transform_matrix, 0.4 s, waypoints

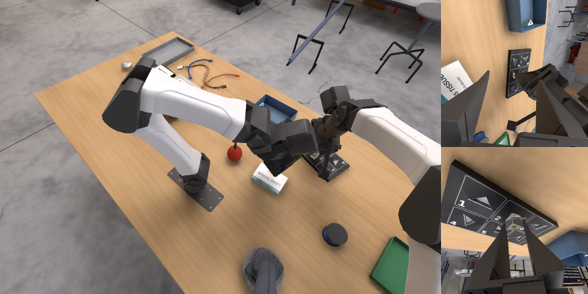R 403 56 35, 32 17 -93, -53 85 -3, 27. L 297 166 139, 69 -8 -72, 66 -32 68, 75. Camera -105 47 634, 43 37 -82, 65 -76 0
right matrix: -0.783 -0.530 0.325 0.403 -0.505 0.847 0.166 0.056 -0.363 -0.034 -0.931 0.035; gripper: 0.027
left matrix: 0.283 0.663 0.693 0.297 0.944 -0.320 -0.080 0.166 0.169 0.676 -0.717 0.139; gripper: 0.075

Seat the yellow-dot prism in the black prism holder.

right matrix: -0.793 -0.530 0.299 0.406 -0.508 0.847 0.155 0.058 -0.335 -0.029 -0.942 0.034; gripper: 0.025
left matrix: 0.284 0.662 0.693 0.297 0.944 -0.321 -0.080 0.166 0.169 0.677 -0.716 0.139
